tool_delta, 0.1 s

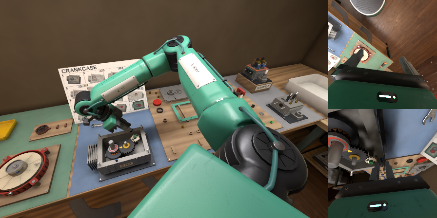R -161 498 423, 55 82 17, -30 0 95, 18. L -516 169 -50, 0 100 0, -66 0 -75, 110. Base. Head -49 42. Camera 598, 0 68 74, 100 0 0

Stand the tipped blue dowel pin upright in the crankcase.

R504500506499500499497 L500500500 B500500500 E501500
